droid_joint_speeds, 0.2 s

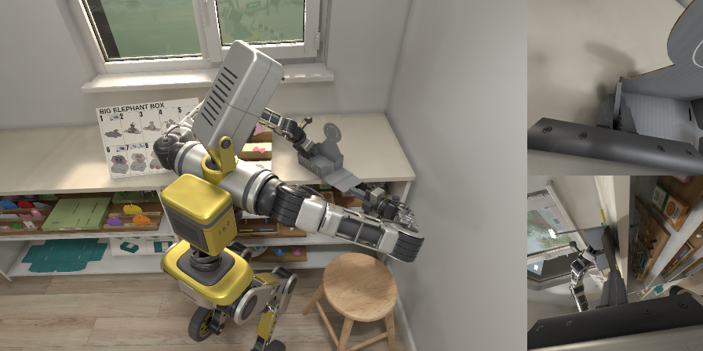R joints 52 68 -86 79 2 60 -34, 452 -253 30, 29 95 -12, -4 -12 -99, 0. L joints 98 11 -123 78 -110 33 62, 594 -12 25, 52 -30 -79, -43 -90 6, 8. Torso joints 284. Base. Camera -441 -516 923, 59 45 -67, 57 -82 -5

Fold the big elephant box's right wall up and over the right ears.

[-0.40, 0.36, 0.20, 0.69, 0.62, -0.87, -0.58, 1.00, 0.00, 0.00, 0.00, 0.00, 0.00, 0.00, 0.00, 1.00, 0.000, 0.000, 0.000, 0.00]
